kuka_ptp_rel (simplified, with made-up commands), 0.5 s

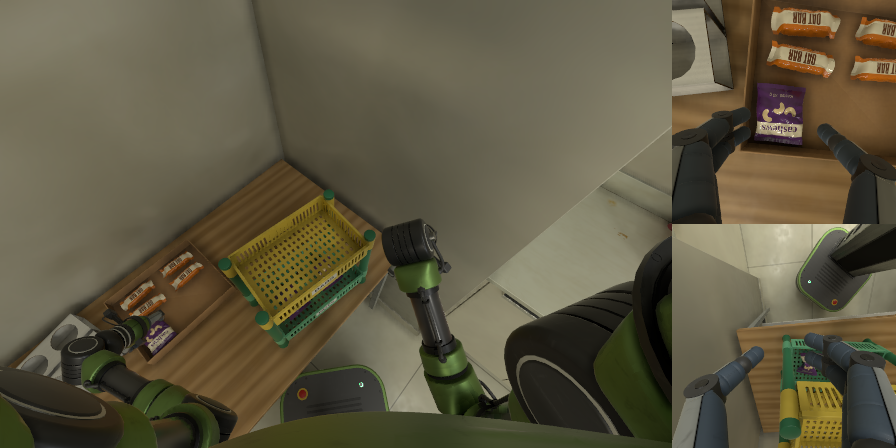R joints -12 -16 136 -35 -97 -130, 365 -224 318, -1 0 -100, -64 77 0, 44, tips 0 -31 146, 12 30 146, -12 30 147. L joints 60 -4 86 44 -82 57, 357 513 99, 25 22 -94, 66 -75 0, 74, tips 0 46 145, 12 -45 147, -12 -45 147. Torso joints 831. Base. Camera 98 -9 1021, 50 -7 -86, -14 -99 0

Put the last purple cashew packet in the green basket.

R: PTP_REL {A1 -0.06, A2 0.04, A3 -0.02, A4 -0.04, A5 -0.05, A6 0.02}
L: PTP_REL {A1 -0.68, A2 1.61, A3 -5.53, A4 0.52, A5 3.40, A6 -2.10}
